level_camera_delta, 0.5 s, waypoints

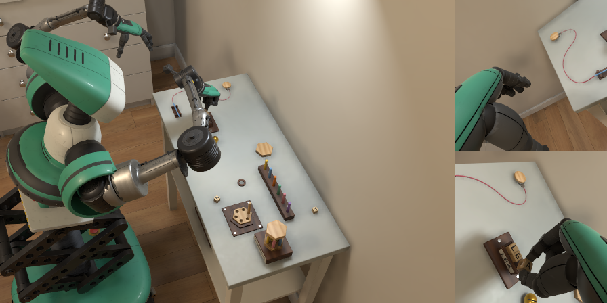R -32 1203 1218, -1 99 -12, 64 10 76, 3, tips 15 35 124, 15 62 125, 7 45 63, -11 43 56, -22 42 51. L -284 1094 1392, -1 100 0, -90 -1 -44, 96, tips 15 12 123, 21 -106 124, 4 -106 125, -13 -107 122, -28 -104 102. Base. Camera 1298, 3 76 65, 100 -4 0

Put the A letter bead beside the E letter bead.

R518521499501561503497t501508498i502493497m500500501r500500500l501500500 L500500500 B500500500
